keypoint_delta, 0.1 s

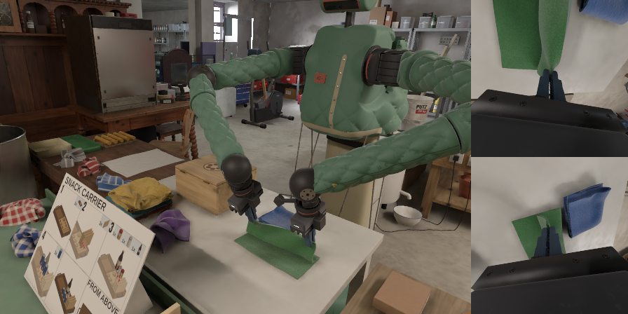R 67 537 894, 27 92 28, 64 -39 66, 3. L 229 543 776, 19 96 20, 67 -27 69, 4. Camera 616, 1 35 94, 100 -2 0

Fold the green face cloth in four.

R484515483508496509512489514 L478514476516490514523492521
